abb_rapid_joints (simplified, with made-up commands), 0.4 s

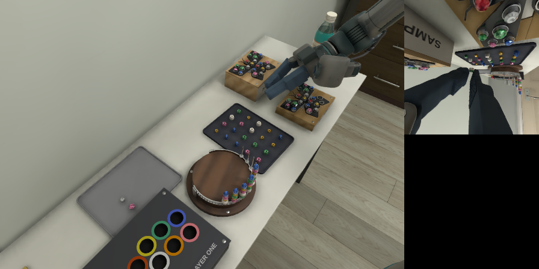R joints 65 61 85 60 73 -136, 455 -413 78, 65 58 -50, -59 80 16, 8. Torso joints 103. Base. Camera 410 145 565, 25 -58 -78, -92 -39 0
MoveAbsJ [64.6,61.4,85.5,60.1,73.1,-136.4], v10, fine, tool0;
g_MoveTo 7.5;
Set_torso [102.9];
Set_base [0.0,0.0,0.0];

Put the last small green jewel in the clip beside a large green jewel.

MoveAbsJ [71.5,67.1,72.3,54.0,80.4,-132.2], v300, fine, tool0;
g_MoveTo 8.2;
Set_base [-0.1,-0.2,0.0];
